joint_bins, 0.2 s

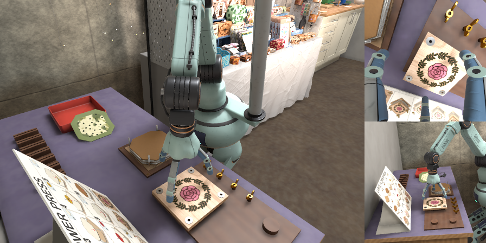R joints -38 19 100 -9 53 -46, 373 297 76, 0 0 -100, 1 100 0, 142, tips 0 -86 145, 72 42 146, -73 42 145. Torso joints 149. Base. Camera 690 650 560, -56 -62 -54, -75 66 1

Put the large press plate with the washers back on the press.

129 128 129 128 126 127 255 128 123 124 136 133 122 121 132 123 128 128 128 128
